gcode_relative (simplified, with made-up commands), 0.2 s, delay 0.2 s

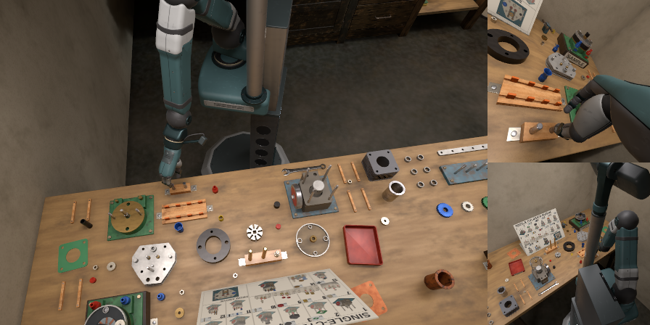R 169 466 93, 2 7 -100, 26 96 8, 13, tips 15 27 124, 15 66 126, 6 43 74. Base. Camera -158 865 1014, 10 -48 -87, -98 -18 -1

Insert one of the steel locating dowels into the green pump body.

G91 G1 X5.5 Y0.3 Z-16.4 A-0.1 B0.0 C-0.5 S12.7
